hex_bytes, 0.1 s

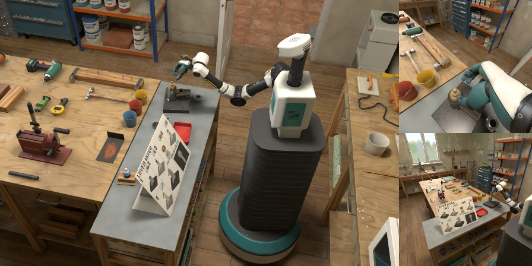R -102 1404 1835, -52 84 -18, -32 0 95, 39, tips 15 20 124, 23 74 126, 6 74 125, -10 40 66, -21 39 60. Base. Camera 1607, 2 72 70, 100 -2 0

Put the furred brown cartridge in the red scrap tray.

803802896800800800976800800800800800800800800800800800800800800800800800800
